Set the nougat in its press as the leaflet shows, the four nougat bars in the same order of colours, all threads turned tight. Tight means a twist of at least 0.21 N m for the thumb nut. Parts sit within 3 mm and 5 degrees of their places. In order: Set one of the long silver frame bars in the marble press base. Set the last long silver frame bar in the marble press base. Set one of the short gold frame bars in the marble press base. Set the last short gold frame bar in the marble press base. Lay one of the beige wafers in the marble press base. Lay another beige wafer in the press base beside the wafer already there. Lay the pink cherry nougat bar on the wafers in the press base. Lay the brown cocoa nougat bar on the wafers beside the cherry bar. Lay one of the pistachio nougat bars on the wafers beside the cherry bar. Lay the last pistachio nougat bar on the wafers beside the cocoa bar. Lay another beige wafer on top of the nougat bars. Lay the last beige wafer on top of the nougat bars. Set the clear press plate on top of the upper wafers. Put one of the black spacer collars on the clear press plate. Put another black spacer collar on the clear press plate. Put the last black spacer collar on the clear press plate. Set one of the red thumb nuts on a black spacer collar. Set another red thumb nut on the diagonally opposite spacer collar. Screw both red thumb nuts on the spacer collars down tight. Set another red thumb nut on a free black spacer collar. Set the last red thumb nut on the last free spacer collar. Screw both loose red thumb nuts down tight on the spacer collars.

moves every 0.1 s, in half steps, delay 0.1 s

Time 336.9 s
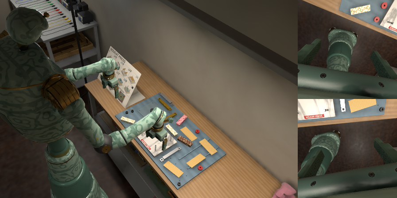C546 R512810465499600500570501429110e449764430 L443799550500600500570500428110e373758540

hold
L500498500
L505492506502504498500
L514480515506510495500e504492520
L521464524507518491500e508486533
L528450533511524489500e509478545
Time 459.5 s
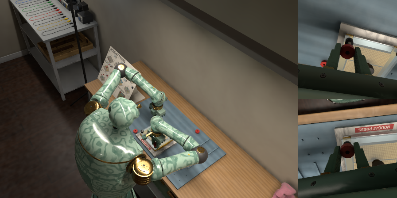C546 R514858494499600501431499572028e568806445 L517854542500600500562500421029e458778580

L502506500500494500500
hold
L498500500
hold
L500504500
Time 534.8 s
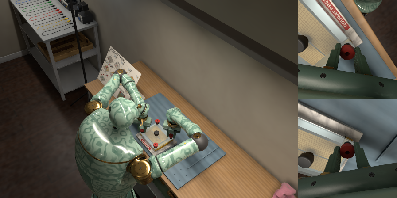C546 R540859513500600500593500463029e564781448 L493860523499600500408500538028e455794584

R498498500500568500510 L498498500500566498511
R498498500500514500500 L500498500500514500500
R498498500500462500500 L500498500500462500500
R502498500500418500500 L500500498500418500500
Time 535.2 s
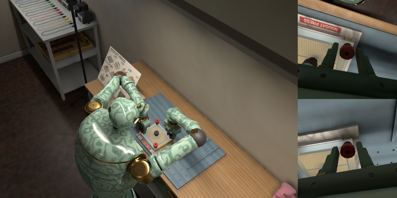C546 R539859513499600500564500423039e562776450 L493860523500600500437500577039e455798585

R500498500500392500500 L500500498500392500500
R500500498500380500500 L498500498500382500500
R500500498500378500500 L498498500500378500500
R498500498500378500500 L500498500500378500500e502472496
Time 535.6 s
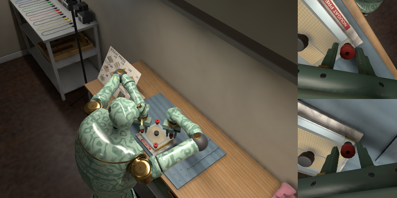C546 R540859513499600500599501486039e565784448 L493860523500600500401500515039e456792584

R498498500500380498500 L500498498500378500500
R500500500500378498500 L498500498500378500500
R500500500500378500500 L500498500500378500500
R498500500500378500500 L500498500498378500500
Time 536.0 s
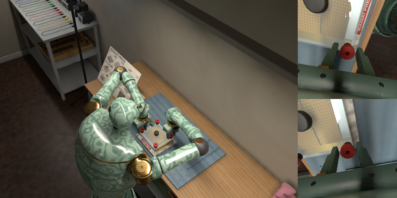C546 R540859513500600500573500568039e567793447 L493860523500600500426500433039e456785583

R498500500500378500500 L500498498498378500500
R498500500500378500500 L498498498500378500500
R500498498500380500500 L500498500500380500500
R500498498500378498500 L500500500500378500500e503468488
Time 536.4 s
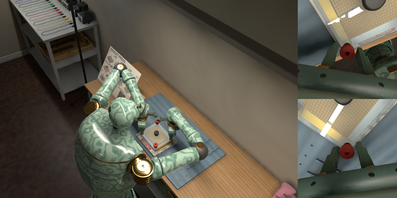C546 R539859513499600500493500600039e568801446 L493860523500600500506500400039e457777580

R498500500500382498500 L500500500500382500500
R498500500500402500500 L498498498500402500500
R500500498500432500479 L498498498500434500479
R500498498502484500500 L500498498500484500500
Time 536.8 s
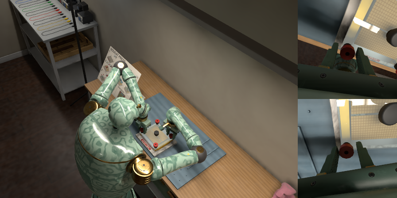C546 R539859513500600500427500568039e567808446 L493860523500600500572500431039e458770577

R496500500500532500500e500498500 L500500500500532500500
R496500500500574502500 L500500500500572500500
R496500500500598502500 L500500500500598500500
R496500500500608500500 L500500500500608500500
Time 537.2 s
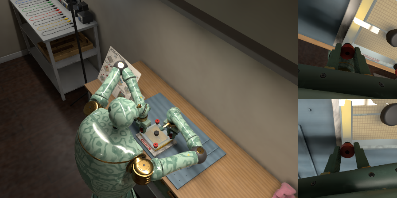C546 R540859513500600500425500567029e567808446 L493860523500600500573500432027e458771577

R496500500500610500500 L500500500500610500500
R496500500502612500500 L500500500500610500500e496540517
R496500500502612500500 L500500500500610500500
R496500500502612502500 L500500500500610500500
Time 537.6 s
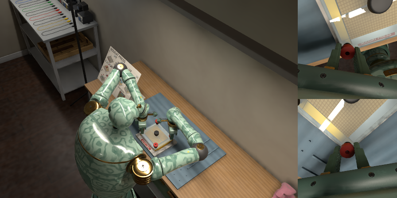C546 R540859512500600500503500600029e568800446 L493860523500600500495500400027e457778581

R498500500502612502500 L500498500500608500500
R498500500502610500500 L500498500500608500500
R498500500500610500500 L500498500500610500500
R498498500500608500500 L500498500500610500500
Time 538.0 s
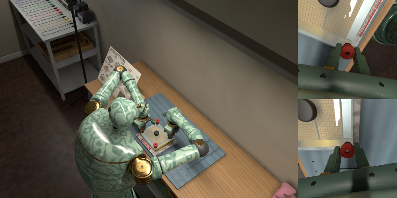C546 R540859512500600500574500567029e567793446 L493860523500600500426499433027e456785583

R498498500500606500500 L500498500500606498500
R498498500500588500500 L500498498500590498500
R498498500500566500500 L498498500500568498500
R498498500500538500500 L498500500500540500500
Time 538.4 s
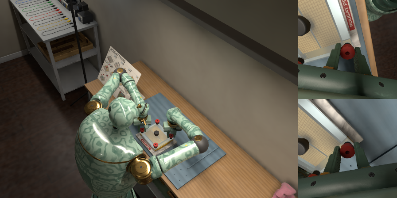C546 R540859513500600500600500503030e566786447 L493860523500600499400500498029e455791584

hold
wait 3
L498500496
hold
hold
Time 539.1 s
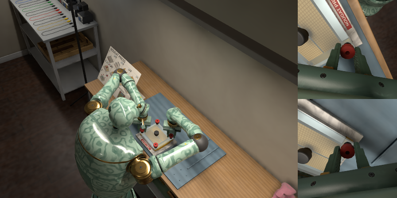C546 R540859513500600500599500486029e565784448 L493860523500600499401500515029e455792584

R498498498502524500500 L498500496500524500500
R498498498502548500500 L498500496500548500500
R498498498500576500500 L498500498500578500500e498530504
R498498500500592500500 L498500500500594500500
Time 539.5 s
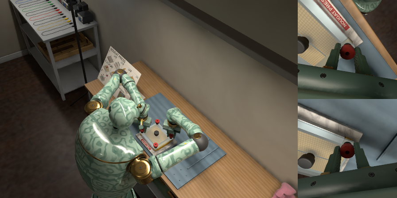C546 R540859513500600501593501464028e565783448 L493860523500600500407500537029e456793584

R498498500500584500500 L498500500500584498500
R498498500500566500500 L498500500500562498500
R498498500500540500500 L498500500500538500500
L498500500500516500500
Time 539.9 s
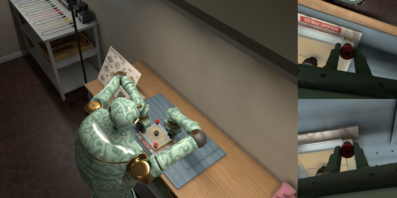C546 R540859513500600500563500423027e562777449 L493860523500600499438500579029e455799585

hold
hold
R498498500500504500517 L498500500500502500515
hold
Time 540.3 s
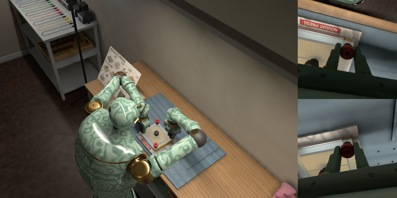C546 R540859513500600500561500421032e562777449 L493860523500600499440500580029e455799585

hold
hold
hold
hold
R500490500 L500488498
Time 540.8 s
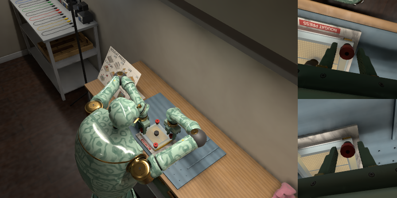C546 R539859513500600500560500420044e562776450 L493860523500600499441500581044e455799585

R500472500 L500472498
R500458496500496500500 L500458502500496500503
R495456490500486500500 L501454506500486500500
R490464483500466500500 L508460515500466500500
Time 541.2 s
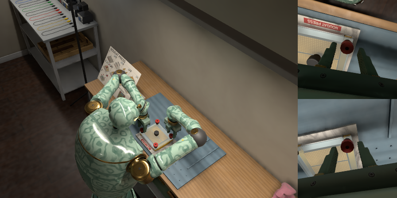C546 R539853512500600500562500421044e562774448 L493853523500600499439500579047e455795585

R485478471500442500500 L515470527500440500500
R480490464500422500500 L520480534500422500500
R476494462500414500500 L522484536500414500500
R472496465498412500500 L526488535500412500500
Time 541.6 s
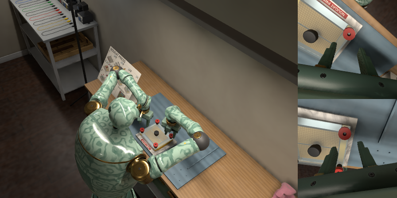C546 R536849506500600501590501456044e564773443 L496848529500600499410500544047e451787585

R470500467498410500500 L528490531500410500500
R469502471500410500500 L529494529500410500500
R467502473500410500500 L533494525500410500500
R463502478500410498500 L535496522500412500500
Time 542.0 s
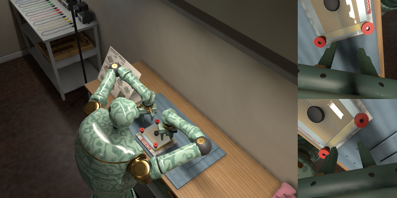C546 R530849500499600501598500520044e567779439 L502846536500600499402500480047e449781585

R462502480500410498500 L536498518500412500500
R458504483498410500500 L538502516500410500500
R456504487498410500500 L542504514500410500500
R456504489500414500500 L541510510500414500500
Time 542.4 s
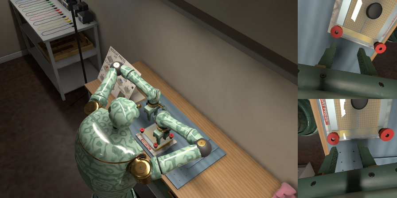C546 R522850496500600500564500577044e568784440 L510846540500600499435500424047e452776582

R459504492500420500500e498534522 L541516508500420500500
R467508496500438500500 L532524502500436500500
R480514498500464500500 L518530502500464500500
R490512499500486500500 L506526499500486500500
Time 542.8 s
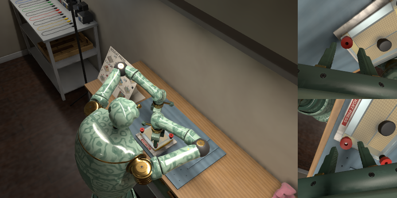C546 R515851494500600500518500598044e568790445 L518850541499600500481499402047e458774578

R496506498500496500500
hold
hold
hold
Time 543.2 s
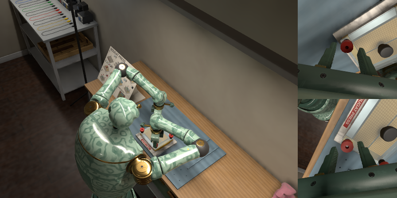C546 R514852494500600500514500599044e567792446 L518853541499600499484499401047e460775578

hold
L500500500
L500498502
hold
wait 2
